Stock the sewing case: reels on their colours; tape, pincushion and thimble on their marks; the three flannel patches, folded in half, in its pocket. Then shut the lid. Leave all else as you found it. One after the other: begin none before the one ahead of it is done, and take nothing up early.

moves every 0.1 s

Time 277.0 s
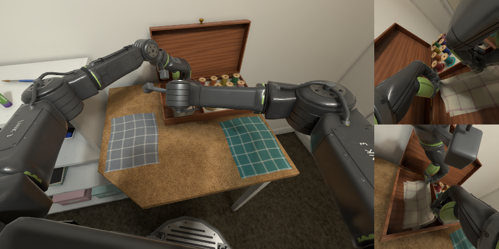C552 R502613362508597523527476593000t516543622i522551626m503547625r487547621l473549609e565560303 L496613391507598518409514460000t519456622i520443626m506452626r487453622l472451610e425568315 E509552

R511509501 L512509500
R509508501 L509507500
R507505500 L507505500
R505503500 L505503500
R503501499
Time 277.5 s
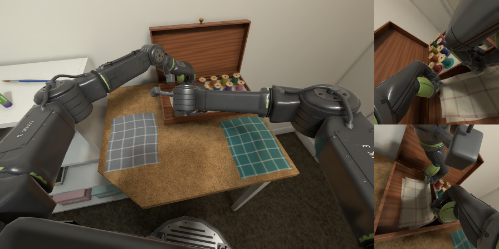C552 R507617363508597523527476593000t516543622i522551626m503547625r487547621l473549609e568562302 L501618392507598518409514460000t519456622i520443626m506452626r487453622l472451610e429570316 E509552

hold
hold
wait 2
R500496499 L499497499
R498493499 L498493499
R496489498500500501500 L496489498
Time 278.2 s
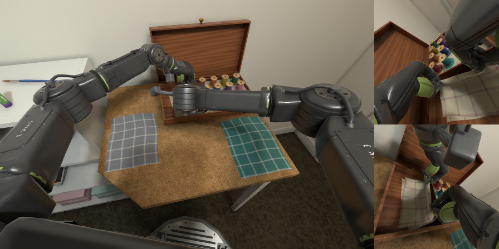C552 R506616363508597523527476593000t516543622i522551626m503547625r487547621l473549609e568562302 L500617392507598518409514460000t519456622i520443626m506452626r487453622l472451610e429569316 E509552

R494487498 L495486498
R493484498 L493483498
R492482498 L492481498
R491483498 L490482497
R490484497500499500500 L489483497
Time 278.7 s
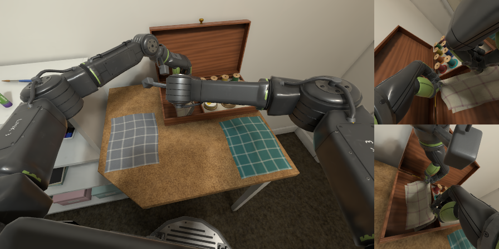C552 R502609362507597523528476593000t516543622i522551626m503547625r487547621l473549609e565557303 L496609391507598518409514460000t519456622i520443626m506452626r487453622l472451610e424566315 E509552

R488484497 L488484497500501500500
R487485497 L486486497e490491498
R486487497 L486487496
R486487496 L485487496
R485488496 L485488496
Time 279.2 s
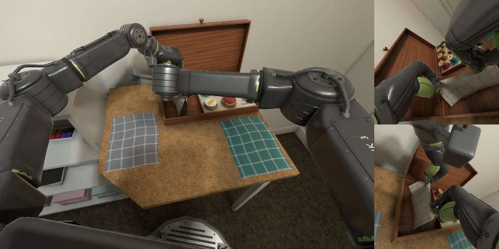C552 R494601361507597523527476593000t516543622i522551626m503547625r487547621l473549609e559554304 L488602390507598518409514461000t519456622i520443626m506452626r487453622l472451610e418562314 E509552

R484491496 L485490496
R483494495 L483494496
R483496496 L482496496
R484498496e484504500 L484498496
R486499496 L487498495
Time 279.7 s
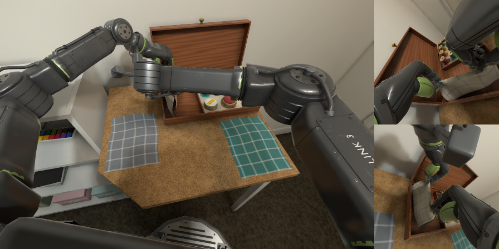C552 R485599360507597523527476593000t516543622i522551626m503547625r487547621l473549609e550553304 L479599389507598518409514461000t519456622i520443626m506452626r487453622l472451610e412562311 E509552

R490499496 L490499496
R494498497 L493499497
R497499498
hold
hold
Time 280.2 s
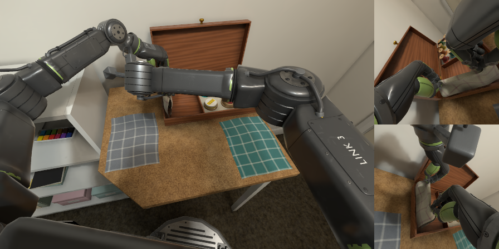C552 R482599359507597523527476593000t516543622i522551626m503547625r487547621l473549609e547553303 L475599388507598518409514461000t519456622i520443626m506452626r487453622l472451610e409562309 E509552

hold
hold
hold
hold
R503500499 L502500499
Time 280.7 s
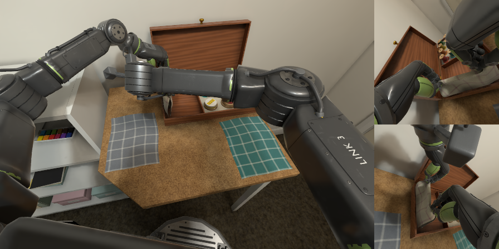C552 R482599359507597523527476593000t516543622i522551626m503547625r487547621l473549609e547553303 L476599388507598518409514461000t519456622i520443626m506452626r487453622l472451610e409562309 E509552

R505501500 L504502500
R508504500 L507504500
R509506500 L510505500500499500500
R511507501 L511506501
R512508501 L512508501
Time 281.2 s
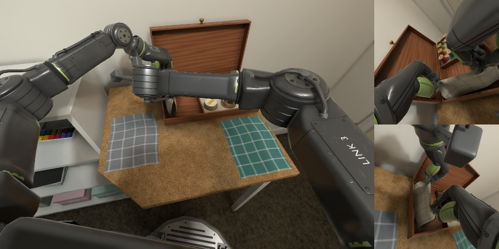C552 R485602359507597523527476593000t516543622i522551626m503547625r487547621l473549609e551555304 L479602389507598518409514460000t519456622i520443626m506452626r487453622l472451610e412563310 E509552

R513509501 L513509501
R512509501 L512509501
R512509501 L512509501
R512509501500501500500 L512509501
R512509501 L512508501
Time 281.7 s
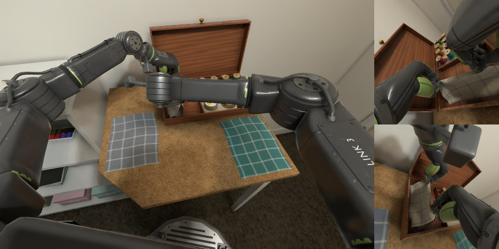C552 R492608361507597523527476593000t516543622i522551626m503547625r487547621l473549609e556557304 L486608390507598518409514460000t519456622i520443626m506452626r487453622l472451610e416566312 E509552

R511509501 L511509501
R511510501 L511510501
R511510501 L512510501
R512510501 L511509501
R512509501 L511508501e510502503
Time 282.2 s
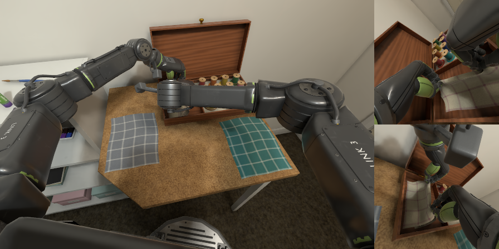C552 R498614362507597523528476593000t516543622i522551626m503547625r487547621l473549609e561560304 L491614391507598518409514460000t519456622i520443626m506452626r487453622l472451610e422569314 E509552

R510508501 L510508501e510501503
R509507501 L509507500
R507505500 L507505500
R505504499 L505504500
hold
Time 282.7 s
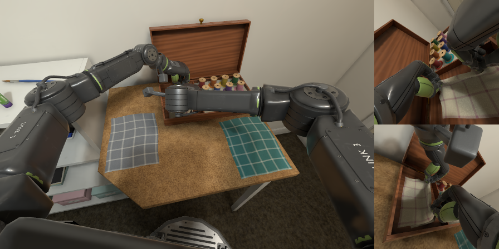C552 R501618363507597523527476593000t516543622i522551626m503547625r487547621l473549609e564562303 L495618392507598518409514460000t519456622i520443626m506452626r487453622l472451610e425570315 E509552

hold
hold
hold
R498497499 L499497498
R495495498 L496494497
R492492497 L493491497
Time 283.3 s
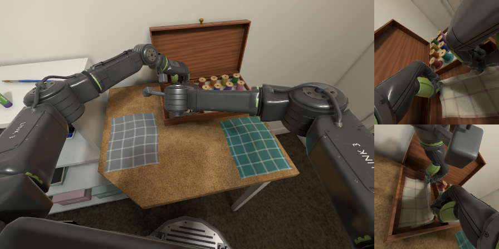C552 R500617363507597523528476593000t516543622i522551626m503547625r487547621l473549609e563562303 L494617392507598518409514460000t519456622i520443626m506452626r487453622l472451610e424569315 E509552

R489489496 L491489497
R487487496e491499500 L488487496
R485486496 L487486495
R484486495 L486485496
R485486495 L486485496
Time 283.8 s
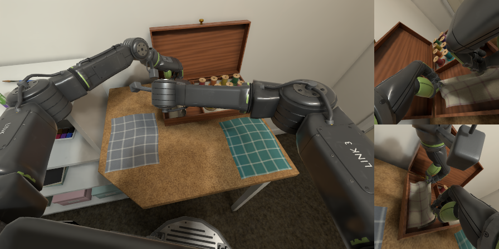C552 R493611361507597523528476593000t516543622i522551626m503547625r487547621l473549609e557560304 L488611390507598518409514460000t519456622i520443626m506452626r487453622l472451610e418567313 E509552

R486485496 L486485496
R486485496 L486484495
R487486496 L486483496
R486486496 L486484496
R488486496 L488486496
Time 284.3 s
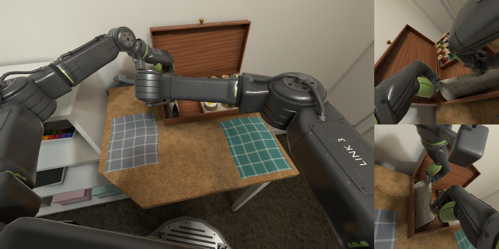C552 R485604359507597523528476593000t516543622i522551626m503547625r487547621l473549609e549556304 L480603389507598518409514460000t519456622i520443626m506452626r487453622l472451610e412564310 E509552

R490488496 L489488496
R493491497 L492490497
R496494498 L495492498
R498496498
hold
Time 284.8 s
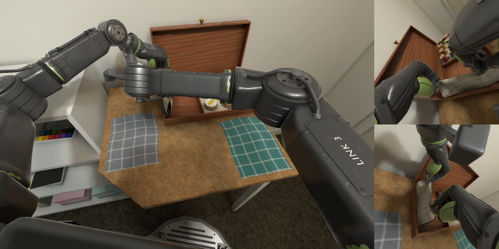C552 R481600358507597523528476593000t516543622i522551626m503547625r487547621l473549609e546554303 L476599388507598518409514460000t519456622i520443626m506452626r487453622l472451610e409562309 E509552

hold
hold
hold
hold
R501502499 L501500499
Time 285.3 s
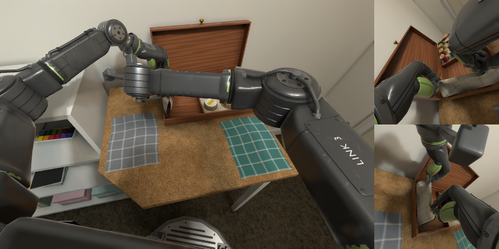C552 R481600358507597523528476593000t516543622i522551626m503547625r487547621l473549609e546554303 L476599388507598518409514460000t519456622i520443626m506452626r487453622l472451610e409562309 E509552

R500504499500499501500 L501503499
R500507499 L501506499
R501510499 L502507499
R503511499 L504509499
R506511500 L507510500
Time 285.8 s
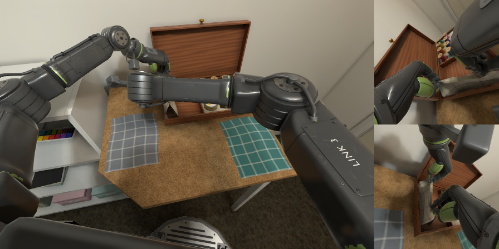C552 R481605358506597523527476593000t516543622i522551626m503547625r487547621l473549609e546556303 L477604388507598518409514460000t519456622i520443626m506452626r487453622l472451610e410564309 E509552

R509510501 L510509501
R511510501 L512509502e509501505
R512509501 L513509501
R512509501 L513508501
R512508501 L513508501
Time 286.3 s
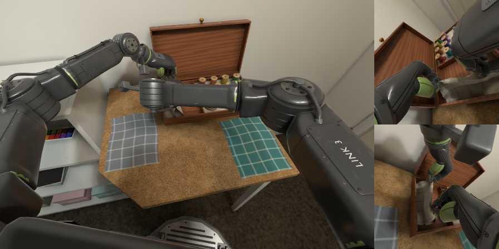C552 R487611360506597523527476593000t516543622i522551626m503547625r487547621l473549609e551559304 L483609389507598518409514460000t519456622i520443626m506452626r487453622l472451610e414565311 E509552

R511508501 L514509501
R512508501 L513509501
R512507501 L513509501
R512507501e510510499 L513508502
R512507501e511514498 L513508502
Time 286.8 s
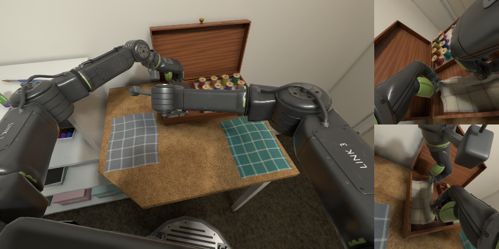C552 R493616361506597523527476593000t516543622i522551626m503547625r487547621l473549609e556562303 L490614391507598518409514460000t519456622i520443626m506452626r487453622l472451610e420568313 E509552

R511506501e509513498 L511508501
R510505501e506509499 L510506500
R507503500e505506499 L508505500
R505501500 L506502500
R503500499 L503500500
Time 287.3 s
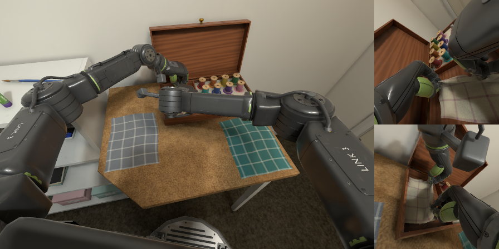C552 R496618362506597523527476593000t516543622i522551626m503547625r487547621l473549609e560566303 L494618391507598518409514460000t519456622i520443626m506452626r487453622l472451610e424570314 E509552

hold
hold
hold
R502499499500501501500
R503499500500503503500
R505498500500504506500 L502499499
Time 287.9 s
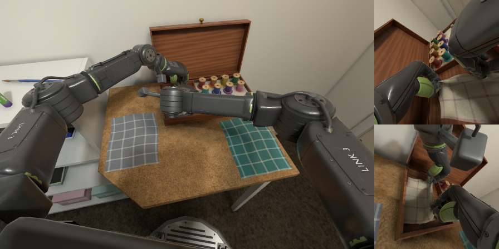C552 R497618362504597523529477593000t516543622i522551626m503547625r487547621l473549609e561567303 L494618392507598518409514460000t519456622i520443626m506452626r487453622l472451610e424570314 E509552

R506498500499505507500 L503499499
R507498500499507509500
R507498500499508510500 L503498499
R508498500498508511500 L503498499
R508498500498508511500 L503498498
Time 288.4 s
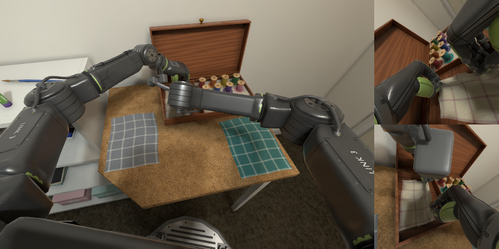C552 R500618362489597520546487588000t516543622i522551626m503547625r487547621l473549609e566569302 L495618392507598518409514460000t519456622i520443626m506452626r487453622l472451610e425570315 E509552

R507498500499507509500 L503499498
R506498500499506508500 L503499499501501500500
R505498500499505506500
R504499500500503504500 L501498499500500500500
R502499499500502502500
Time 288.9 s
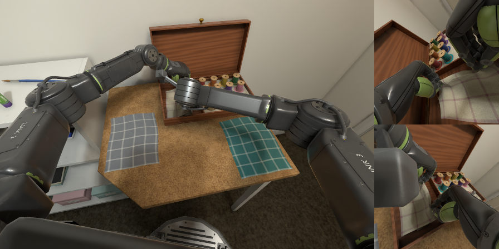C552 R502618363480596520554494584000t516543622i522551625m503547625r487547621l473549609e569571301 L496618392507598519409514461000t519456622i520443626m506452626r487453622l472451610e425570315 E509552

hold
hold
hold
R503498499500499500500
R504498500
R506497500500499499500 L502499499
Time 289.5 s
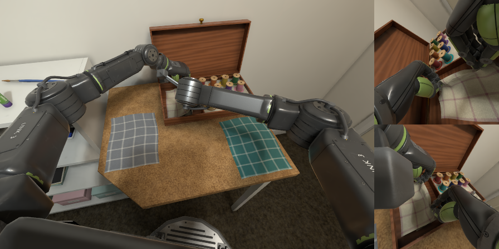C552 R503618363479596520554494584000t516543622i522551625m503547625r487547621l473549609e570571301 L496618392507598519409514460000t519456622i520443626m506452626r487453622l472451610e425570315 E509552

R507497500500499499500
R508497501500498499500
R508497501500498499500 L501499499
R506497500500499499500 L502499499
R504498499
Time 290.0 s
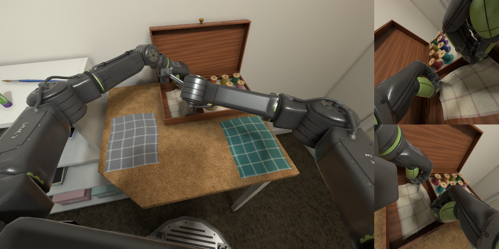C552 R506617364481596519552493585000t516543622i522551625m503547625r487547621l473549609e573570300 L496618392507598519409514460000t519456622i520443626m506452626r487453622l472451610e426570315 E509552

R503498499
hold
hold
hold
R498496499499500501500 L498496498
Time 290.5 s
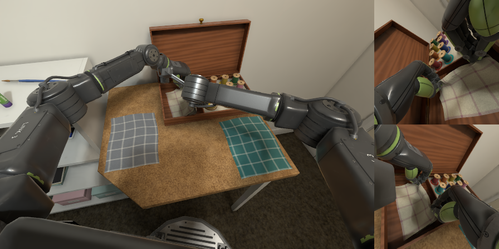C552 R507616364481596519552494585000t516543622i522551625m503547625r487547621l473549609e574569300 L496618392507598519409514460000t519456622i520443626m506452626r487453622l472451610e426570315 E509552

R496494498497501503500 L496492497
R494490498496501506500 L494488497
R492487498494502508500 L492486496
R490485497492503509500 L489483496
R488484497492503510500 L487481496
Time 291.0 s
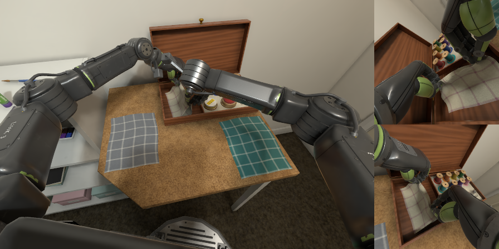C552 R501610363469594509555510583000t516543622i522551626m503547625r487547621l473549609e572568301 L491611391507598519409514460000t519456622i520443626m506452626r487453622l472451610e421568314 E509552

R488483497492502511500 L487480496
R488483497491502511500 L487481496
R488483497491503511500e491500501 L487481495e489489498
R488483496491504510500 L487480495
R489484496491506509500 L486481495499500500500
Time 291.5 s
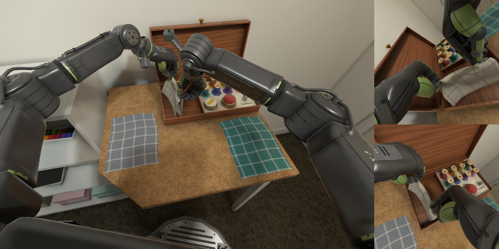C552 R494602361451587497555534576000t516543622i522551625m503547625r487547621l473549609e568567302 L484601389507598519409514460000t519456622i520443626m506452626r487453622l472451610e414563312 E509552

R488483497490507507500 L486482496
R488484497490508506500 L485483495
R488484496490508506500 L485483495
R488484496490508506500e485483503 L485483495
R488484496490508505500e485477503 L485483495
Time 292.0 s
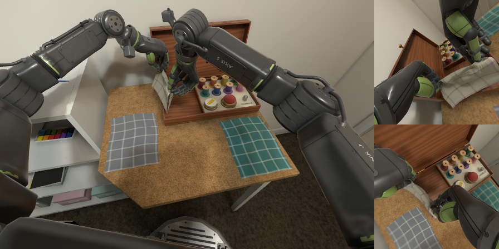C552 R486593359440579489561554558000t516543622i522551626m503547625r487547621l473549609e560561303 L475593387507598518409514460000t519456622i520443626m506452626r487453622l472451610e409559309 E509552

R487485497491507505500e484479502 L485485495
R485490496492506505500e485483501 L484488495
R483498495495504503500e486489500 L484496496
R484507495e487494500 L486505496
R492513497e495497500 L494512497
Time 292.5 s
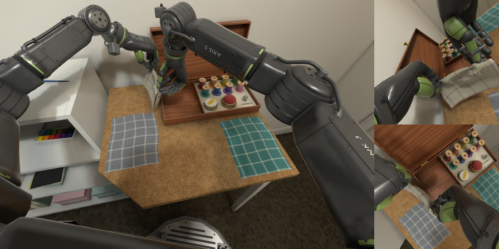C552 R477593358435575486562563548000t516543622i522551626m503546625r487547621l473549609e553554304 L467591385507598518409514460000t519456622i520443626m506452626r487453622l472451610e403559306 E509552

R500517499e501500501 L502517499
R504515500e503502501 L505516499
R504509499e502501501 L504510499
R502503498e500500500 L502504499
R501500498e499500500
